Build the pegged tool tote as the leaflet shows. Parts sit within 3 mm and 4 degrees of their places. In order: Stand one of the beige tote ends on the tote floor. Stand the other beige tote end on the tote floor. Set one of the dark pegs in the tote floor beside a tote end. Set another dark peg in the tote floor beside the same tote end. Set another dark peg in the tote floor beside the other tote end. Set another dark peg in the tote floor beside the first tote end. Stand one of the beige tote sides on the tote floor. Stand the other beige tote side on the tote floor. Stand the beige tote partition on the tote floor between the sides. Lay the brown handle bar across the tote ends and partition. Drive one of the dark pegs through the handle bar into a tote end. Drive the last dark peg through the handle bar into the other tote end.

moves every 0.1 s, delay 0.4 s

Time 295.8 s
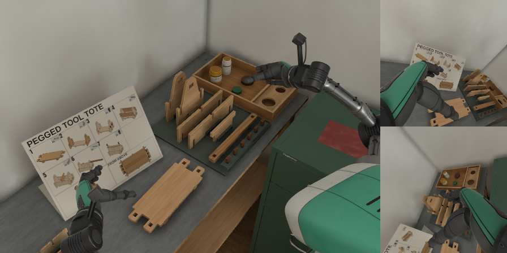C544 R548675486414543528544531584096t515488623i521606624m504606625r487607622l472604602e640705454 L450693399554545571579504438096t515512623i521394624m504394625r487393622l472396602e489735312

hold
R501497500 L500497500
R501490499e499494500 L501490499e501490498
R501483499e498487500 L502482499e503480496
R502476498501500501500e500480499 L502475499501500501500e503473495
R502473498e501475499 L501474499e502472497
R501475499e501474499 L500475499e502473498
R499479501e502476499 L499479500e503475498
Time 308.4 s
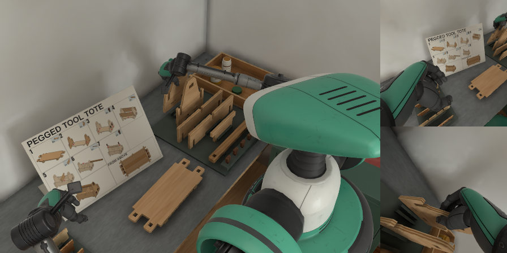C544 R486734555532586539421501561004t516536626i521556622m504555624r488558622l472571609e567692486 L429702384539587531563500422034t515477624i521429625m504429625r488428622l473426609e472716307

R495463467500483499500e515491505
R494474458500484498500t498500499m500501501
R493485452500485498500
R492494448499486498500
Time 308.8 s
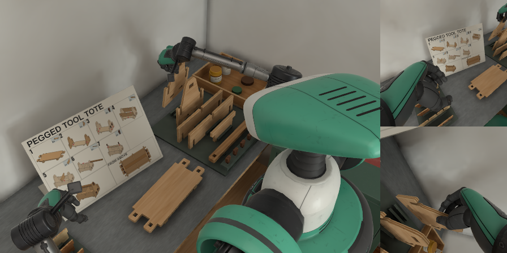C544 R485717552525586545411501546000t515543624i521552621m504552622r488558622l472571609e572686489 L429702384539587531563500422034t515477624i521429625m504429625r488428622l473426609e472716307

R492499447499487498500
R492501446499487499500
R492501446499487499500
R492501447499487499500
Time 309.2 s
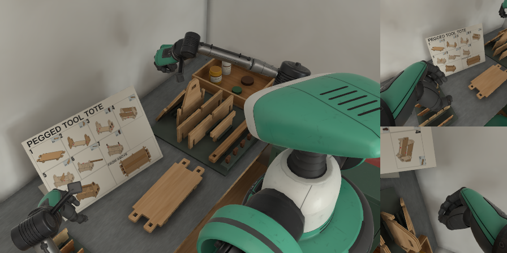C544 R482706534515585551403503524000t514541624i521549619m504549621r488558622l472571609e578684490 L429702383539587531563500422034t515477624i521429625m504429625r488428622l473426609e473715307

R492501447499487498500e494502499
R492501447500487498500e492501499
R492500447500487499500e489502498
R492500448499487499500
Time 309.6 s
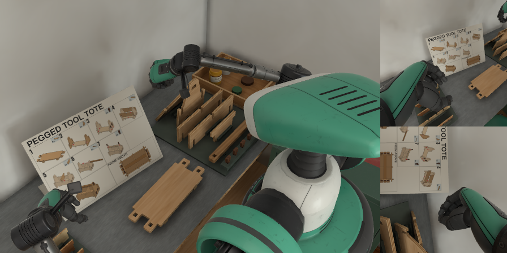C544 R477706511506584553400505505000t513541624i521548619m504549621r488558622l472571609e579686490 L429702384539587531563500422034t515477624i521429625m504429625r488428622l473426609e473715307

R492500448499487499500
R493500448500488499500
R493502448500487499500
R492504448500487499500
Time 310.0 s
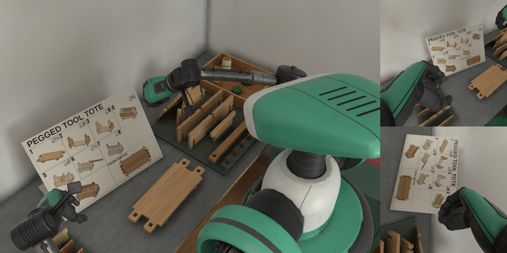C544 R473707488497584554401507485000t513541624i521548619m504549621r488558622l472571609e576687490 L429702384539587531563500422034t515477624i521429625m504429625r488428622l473426609e472716307

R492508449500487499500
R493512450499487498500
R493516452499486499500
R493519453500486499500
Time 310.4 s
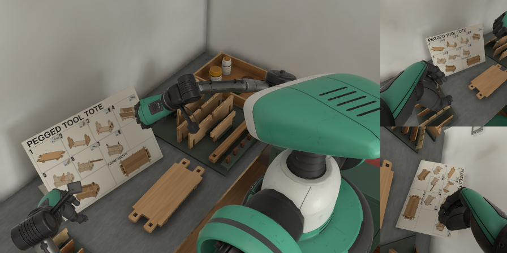C544 R469707465488584552406508466000t513541624i521548619m504549621r488558622l472571609e568689487 L429702384539587531563500422034t515477624i521429625m504429625r488428622l473426609e472716307

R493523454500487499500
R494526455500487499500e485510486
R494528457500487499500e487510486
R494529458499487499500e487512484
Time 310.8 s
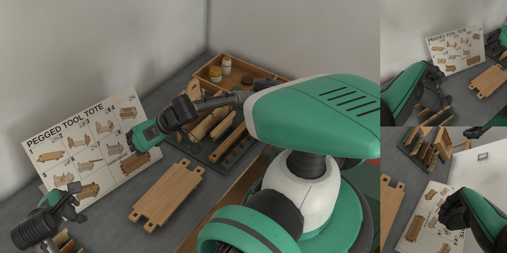C544 R465713444480585549415510448000t513541624i521548619m504549621r488558622l472571609e559693482 L429702383539587531563500422034t515477624i521429625m504429625r488428622l473426609e472716307

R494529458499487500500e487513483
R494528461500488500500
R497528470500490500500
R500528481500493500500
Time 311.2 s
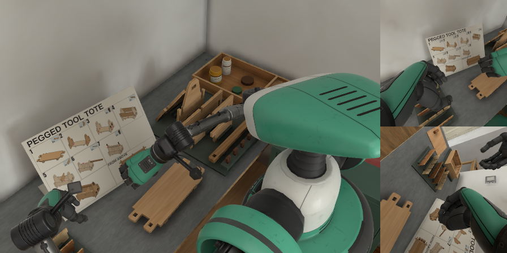C544 R461725424472585545427512432000t513541624i521548619m504549621r488558622l472571609e552697476 L429702383539587531563500422034t515477624i521429625m504429625r488428622l473426609e472715307

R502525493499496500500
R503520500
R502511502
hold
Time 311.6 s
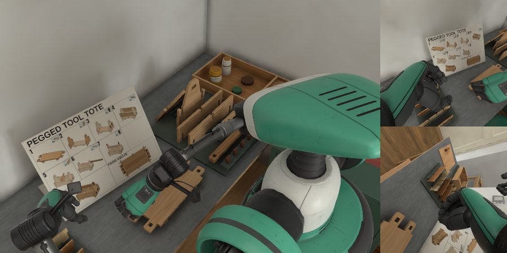C544 R458738409466585540440513421000t513541624i521548619m504550621r488558622l472571609e546703469 L429702383539587531563500422034t515477624i521429625m504429625r488428622l473426609e472716307

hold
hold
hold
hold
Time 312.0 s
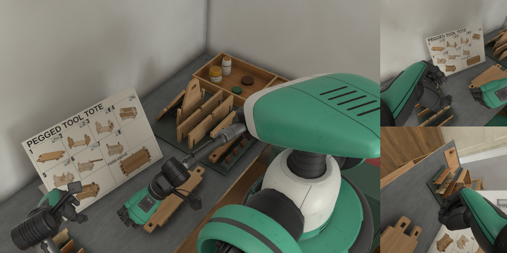C544 R459745408465585539441513420000t513541624i521548619m504550621r488558622l472571609e548706468 L429702384539587531563500422034t515477624i521429625m504429625r488428622l473426609e472716307

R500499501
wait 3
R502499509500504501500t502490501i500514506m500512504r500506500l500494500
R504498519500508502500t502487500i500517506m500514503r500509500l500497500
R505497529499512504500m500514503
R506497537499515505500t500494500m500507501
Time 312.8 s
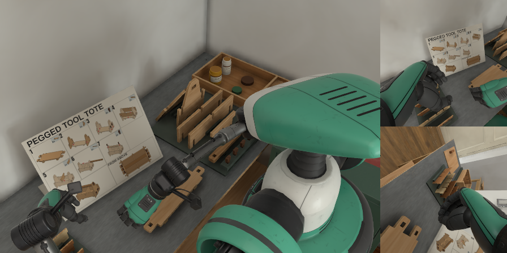C544 R459745408465585539441512420000t513541624i521548619m504550621r488558622l472571609e548706468 L429702383539587531563500422034t515477624i521429625m504429625r488428622l473426609e472716307

R507497541499517505500
R507497542499517505500
R507497543499517506500
R507497543499518506500
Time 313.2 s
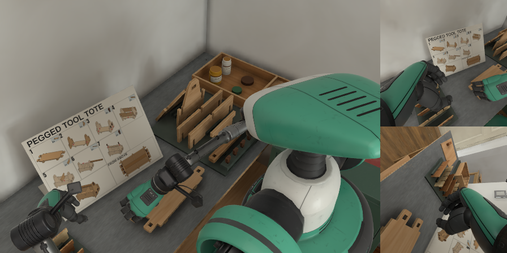C544 R460744416467584542433510427018t515530624i521564625m504563625r488566622l472568609e553707471 L429702383539587531563500422034t515477624i521429625m504429625r488428622l473426609e472716307

R507497542499518506500e520498509
R506497543499518505500
R506497543500518505500
R506497543500518506500
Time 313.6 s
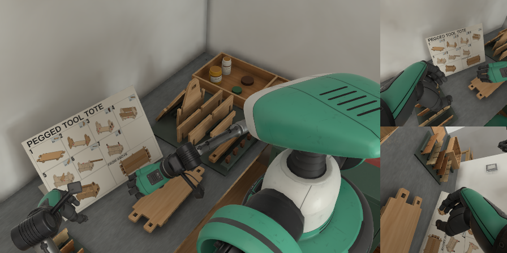C544 R464743435471583548416502446023t515528624i521565625m504566625r488567622l472568609e565708476 L429702383539587531563500422034t515477624i521429625m504429625r488428622l473426609e472716307

R507497543499518506500
R507497544499518505500
R506497544499518505500
R506497543499518506500
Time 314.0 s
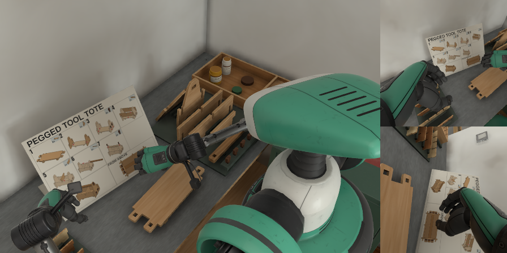C544 R467741454478582554404494471023t515528624i521565625m504566625r488567622l472568609e573707479 L429702384539587531563500422034t515477624i521429625m504429625r488428622l473426609e472716307

R506497543500517506500e508497503
R507497543500517505500e506496503
R507496544499518505500e504498502
R506497544499518506500e502499501
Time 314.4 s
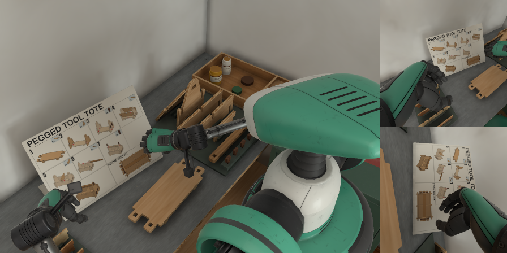C544 R471740473486581557401485498023t515528624i521565625m504566625r488567622l472568609e580707480 L429702383539587531563500422034t515477624i521429625m504429625r488428622l473426609e472716307

R506497544499518506500
R506496544499518506500
R507496543499518505500
R507497543499517505500
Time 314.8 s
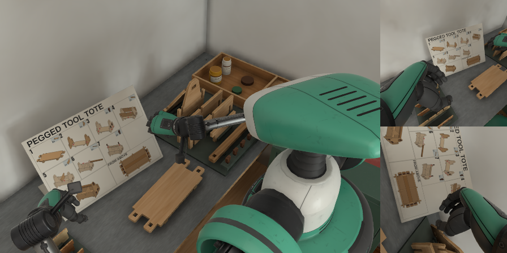C544 R475738492495581558406477524023t515528624i521565625m504566625r488567622l472568609e583706481 L429702383539587531563500422034t515477624i521429625m504429625r488428622l473426609e472716307

R506498544500517506500
R506500543500516506500
R506506539500512504500e493497500
R505512532500508502500e495498500
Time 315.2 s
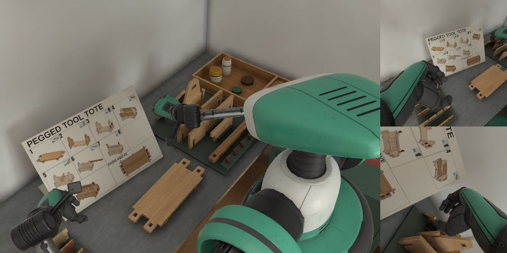C544 R478737511504582557418470549023t515528624i521565625m504566625r488567622l472568609e582706481 L429702384539587531563500422034t515477624i521429625m504429625r488428622l473426609e472716307

R504515523500504501500e497500499
R503515515
R502508508
hold
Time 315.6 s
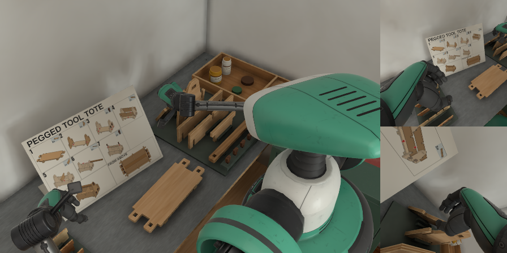C544 R482738529510583555434464566023t515528624i521565625m504566625r488567622l472568609e579706481 L429702384539587531563500422034t515477624i521429625m504429625r488428622l473426609e472716307

hold
hold
R500504505
R501509511501500501500
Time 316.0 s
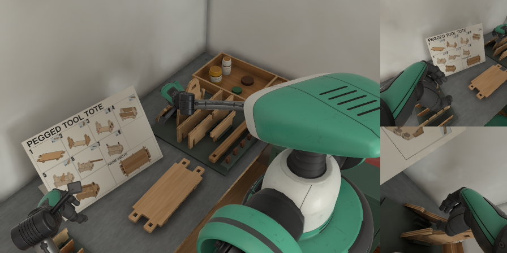C544 R483744537511583554437464569023t515528624i521565625m504566625r488567622l472568609e578706481 L429702384539587531563500422034t515477624i521429625m504429625r488428622l473426609e473715307

R502512515
R503512516
R503511515
R503510513
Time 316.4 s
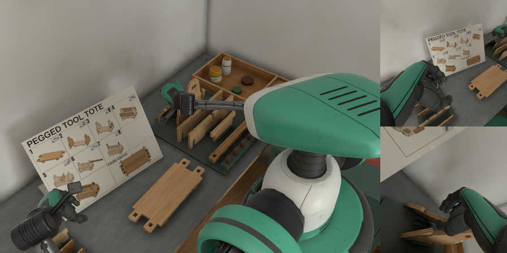C544 R483745538511583554437464569023t515528624i521565625m504566625r488567622l472568609e578706481 L429702383539587531563500422034t515477624i521429625m504429625r488428622l473426609e473715307

R502508511
R502506509
R501504505
hold
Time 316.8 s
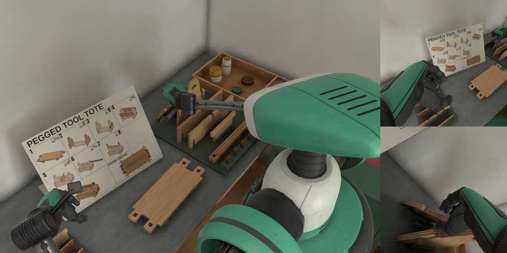C544 R485750545511583555437463568023t515528624i521565625m504566625r488567622l472568609e578707480 L429702384539587531563500422034t515477624i521429625m504429625r488428622l473426609e473715307

hold
R501499500
Rt501507500i500493500m500492500r500493500
R500500500500501500500t502517498i500484494m500489498r500491500
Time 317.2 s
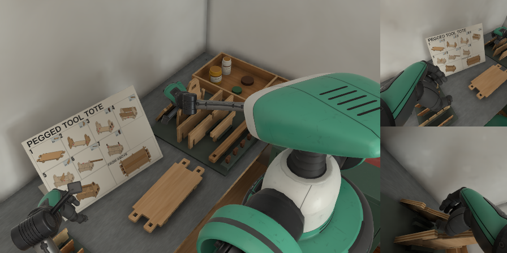C544 R485753548510583555437463568023t515528624i521565625m504566625r488567622l472568609e577707480 L429702384539587531563500422034t515477624i521429625m504429625r488428622l473426609e473715307

R500500500t502516498i500484494m500488497
Rt502515497i500485493m500490496
Rt503524494i499485493m500487495
Rt503528491i498485493m501487494
Rt503533487m501486493
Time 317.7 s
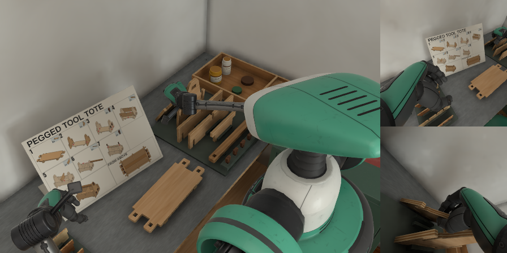C544 R485753548511583555438463569008t516535624i521556623m504558625r487560622l472568609e577707480 L429702384539587531563500422034t515477624i521429625m504429625r488428622l473426609e473715307

Rt503535485i499485492m502485491
Rt503536484
R501500500500500500500t503536483
Rt499514494m497493496
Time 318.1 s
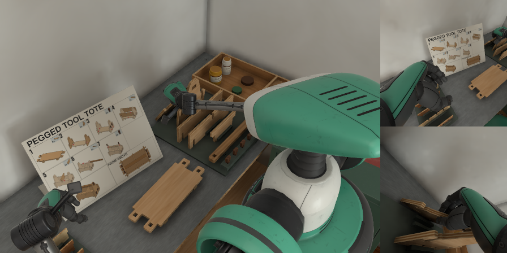C544 R485753548511583555438463569005t515535626i520555622m504556625r488558622l472568609e577707480 L429702383539587531563500422034t515477624i521429625m504429625r488428622l473426609e473715307

Rt500520491m497488494
R500500500t501525488m498487493
R500499500t504533484m500487493
R497493502498500497500t506537481m500487493
